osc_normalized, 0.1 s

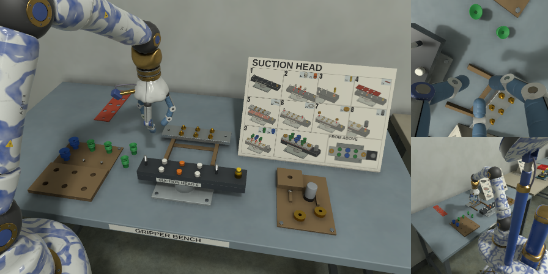R 491 -214 981, 5 -2 -100, 99 -16 5, 31, tips 0 -24 146, 20 11 146, -20 12 146. Base. Camera -269 -347 1494, 81 -1 -59, 0 -100 1

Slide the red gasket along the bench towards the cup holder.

[0.106, 0.073, -0.016, 0.008, -0.033, 0.014, 0.44, 0.000, 0.000, 0.000, 0.000, 0.000, 0.000, 0.000, 0.000, 0.000, 0.000, 0.000, 0.000]
